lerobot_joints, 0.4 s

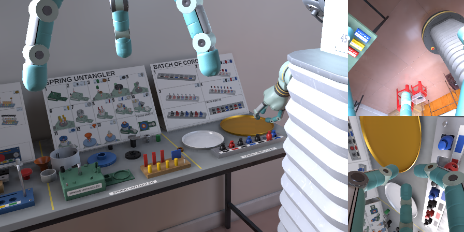R joints -56 9 42 134 29 -80 -67, 51 -552 101, 16 -59 -79, 30 79 -53, 26, tips 0 -21 147, 19 11 147, -18 11 147. L joints 122 37 -109 79 -105 118 -91, 538 261 496, 0 0 -100, 0 -100 0, 142, tips 0 82 147, 71 -41 147, -71 -41 147. Torso joints 470. Base. Camera 536 581 553, -12 -93 -34, -99 15 -5
{"right_j1.pos": -55.5, "right_j2.pos": 9.2, "right_j3.pos": 41.8, "right_j4.pos": 134.0, "right_j5.pos": 28.8, "right_j6.pos": -80.2, "right_j7.pos": -67.2, "right_grip.pos": 19, "right_thumb_x.pos": 0.0, "right_thumb_y.pos": -20.8, "right_thumb_z.pos": 147.0, "right_index_x.pos": 18.6, "right_index_y.pos": 10.6, "right_index_z.pos": 146.7, "right_middle_x.pos": -18.3, "right_middle_y.pos": 10.9, "right_middle_z.pos": 146.8, "left_j1.pos": 122.4, "left_j2.pos": 37.1, "left_j3.pos": -109.3, "left_j4.pos": 79.4, "left_j5.pos": -105.2, "left_j6.pos": 118.2, "left_j7.pos": -90.6, "left_grip.pos": 100, "left_thumb_x.pos": 0.0, "left_thumb_y.pos": 82.0, "left_thumb_z.pos": 146.6, "left_index_x.pos": 71.1, "left_index_y.pos": -41.1, "left_index_z.pos": 146.5, "left_middle_x.pos": -71.1, "left_middle_y.pos": -41.0, "left_middle_z.pos": 146.5, "t1.pos": 470.1, "forward.pos": 0.0, "left.pos": 0.0, "turn_left.pos": 0.0}

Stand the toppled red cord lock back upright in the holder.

{"right_j1.pos": -52.7, "right_j2.pos": 18.0, "right_j3.pos": 52.7, "right_j4.pos": 130.5, "right_j5.pos": 71.1, "right_j6.pos": -106.4, "right_j7.pos": -47.4, "right_grip.pos": 18, "right_thumb_x.pos": 0.0, "right_thumb_y.pos": -20.8, "right_thumb_z.pos": 147.0, "right_index_x.pos": 18.3, "right_index_y.pos": 10.4, "right_index_z.pos": 146.6, "right_middle_x.pos": -17.7, "right_middle_y.pos": 10.3, "right_middle_z.pos": 146.9, "left_j1.pos": 122.3, "left_j2.pos": 37.1, "left_j3.pos": -109.2, "left_j4.pos": 79.6, "left_j5.pos": -105.2, "left_j6.pos": 118.1, "left_j7.pos": -90.4, "left_grip.pos": 100, "left_thumb_x.pos": 0.0, "left_thumb_y.pos": 82.0, "left_thumb_z.pos": 146.6, "left_index_x.pos": 71.1, "left_index_y.pos": -41.1, "left_index_z.pos": 146.5, "left_middle_x.pos": -71.1, "left_middle_y.pos": -41.0, "left_middle_z.pos": 146.5, "t1.pos": 471.3, "forward.pos": 0.0, "left.pos": 0.0, "turn_left.pos": 0.0}
